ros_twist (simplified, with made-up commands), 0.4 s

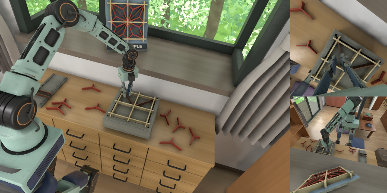R 543 -216 135, 1 0 -100, 73 -69 1, 18. Base. Camera -269 -451 934, 71 11 -69, 26 -96 12

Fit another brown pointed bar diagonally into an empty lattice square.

twist: {linear: {x: -0.043, y: 0.222, z: 0.010}, angular: {x: 0.00, y: 0.00, z: 0.32}}
gripper: {position: 0.018}
cmd_vel: {linear: {x: 0.000, y: 0.000}, angular: {z: 0.000}}
